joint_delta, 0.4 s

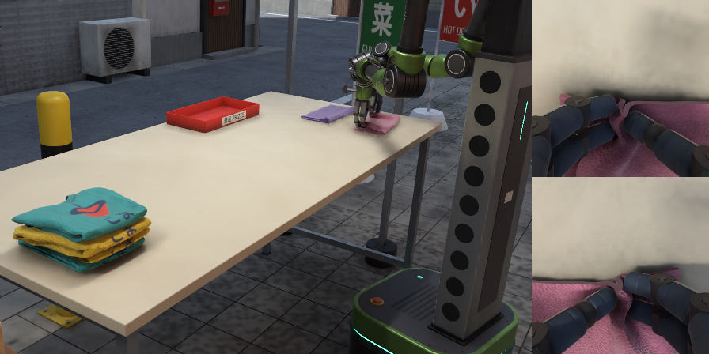R joints 3 6 88 38 -107 73, 478 -173 24, 2 0 -100, 36 -93 0, 5, tips 0 -11 144, 12 11 145, -12 11 145. L joints -31 -2 97 26 -63 137, 424 -34 24, 0 0 -100, 36 -93 0, 5, tips 0 11 143, 12 -12 145, -12 -11 145. Torso joints 694. Base. Camera -895 1722 603, 67 -65 -35, -68 -73 4

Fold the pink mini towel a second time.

R511506493497494490535t500479502i500514501m500513502 L509489512504495492535t500522502i500487501m500487501 B500500500
